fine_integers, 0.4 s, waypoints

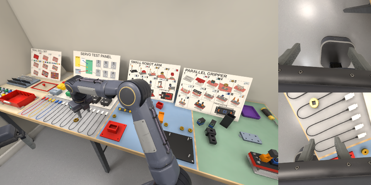R 605 -61 121, 19 7 -98, 30 -95 -1, 44. L 476 214 185, 0 0 -100, 0 -100 0, 110. Base. Head -36 37. Camera 43 -51 620, 64 -48 -60, -59 -80 0
60476,-6093,12121,-30523,-4743,-3027,4443,47565,21373,18476,-31412,2,16,11000,0,0,0,-6370,6452

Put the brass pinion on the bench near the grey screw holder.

67239,-1314,9919,-29958,-6113,-4048,4443,47567,21376,18473,-31415,2,14,11000,1,0,0,-6370,6452
